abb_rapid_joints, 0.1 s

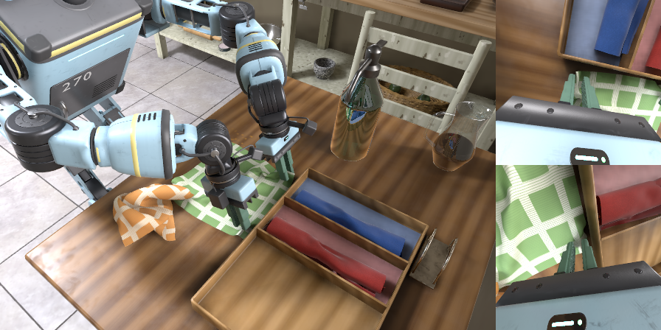R joints 125 12 -96 57 79 -73 -41, 718 -96 787, 31 -1 -95, 95 0 31, 14. L joints 125 11 -97 57 -100 72 -132, 716 89 784, 31 0 -95, 0 -100 0, 14. Torso joints 279. Base. Camera 1020 -471 1446, -43 56 -71, 80 60 0
T_ROB_R: MoveAbsJ [124.6,11.9,-95.6,57.5,78.9,-73.0,-41.5], vmax, fine, tool0;
T_ROB_R: g_MoveTo 14.0;
T_ROB_L: MoveAbsJ [125.0,11.0,-96.9,56.8,-99.6,72.1,-131.8], vmax, fine, tool0;
T_ROB_L: g_MoveTo 14.1;
Set_torso [279.1];
Set_base [0.0,0.0,0.0];

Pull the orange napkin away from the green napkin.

T_ROB_L: MoveAbsJ [124.9,10.8,-96.9,56.5,-99.6,72.1,-132.0], vmax, fine, tool0;
